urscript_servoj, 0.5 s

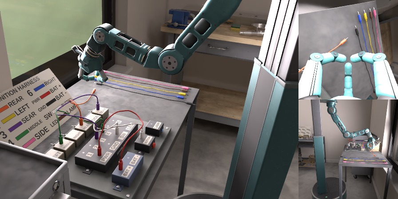R joints 24 26 83 -1 -74 131, 520 -278 888, -12 -50 -86, -94 -21 26, 14, tips 0 -15 137, 13 8 137, -13 8 136. Torso joints 711. Base. Camera 434 888 1397, -11 -88 -46, -99 9 6
servoj([0.4163, 0.4516, 1.4452, -0.0218, -1.2906, 2.2814])
rq_move(231)
set_thumb([0.000, -0.015, 0.137])
set_index([0.013, 0.008, 0.137])
set_middle([-0.013, 0.008, 0.136])
set_torso([0.711])
set_base([0.000, 0.000, 0.0000])

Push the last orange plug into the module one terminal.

servoj([0.4442, 0.4893, 1.2606, 0.0236, -1.1447, 2.2024])
rq_move(230)
set_index([0.013, 0.007, 0.137])
set_middle([-0.013, 0.007, 0.136])
set_base([0.000, 0.000, -0.0006])
